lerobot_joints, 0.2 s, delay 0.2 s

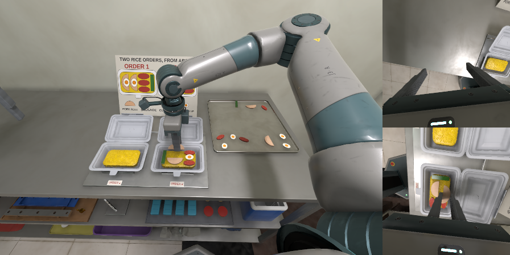R joints 108 29 -107 120 -81 76 18, 499 -97 901, 0 -1 -100, 93 -37 0, 24. L joints 112 52 -97 81 102 -102 29, 646 429 1052, 0 0 -100, 0 -100 0, 128. Torso joints 617. Base. Head -19 44. Camera 134 -25 1347, 68 -24 -69, -32 -95 0
{"right_j1.pos": 107.6, "right_j2.pos": 29.1, "right_j3.pos": -107.1, "right_j4.pos": 119.5, "right_j5.pos": -80.7, "right_j6.pos": 75.9, "right_j7.pos": 18.4, "right_grip.pos": 19, "left_j1.pos": 111.9, "left_j2.pos": 52.2, "left_j3.pos": -97.0, "left_j4.pos": 80.9, "left_j5.pos": 101.5, "left_j6.pos": -102.2, "left_j7.pos": 29.1, "left_grip.pos": 100, "t1.pos": 617.3, "forward.pos": 0.0, "left.pos": 0.0, "turn_left.pos": 0.0, "pan.pos": -18.9, "tilt.pos": 43.6}

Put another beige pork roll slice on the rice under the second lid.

{"right_j1.pos": 106.3, "right_j2.pos": 28.1, "right_j3.pos": -107.3, "right_j4.pos": 120.5, "right_j5.pos": -82.4, "right_j6.pos": 74.6, "right_j7.pos": 19.2, "right_grip.pos": 17, "left_j1.pos": 111.9, "left_j2.pos": 52.2, "left_j3.pos": -97.0, "left_j4.pos": 80.9, "left_j5.pos": 101.6, "left_j6.pos": -102.2, "left_j7.pos": 29.1, "left_grip.pos": 100, "t1.pos": 617.3, "forward.pos": 0.0, "left.pos": 0.0, "turn_left.pos": 0.0, "pan.pos": -18.9, "tilt.pos": 43.6}
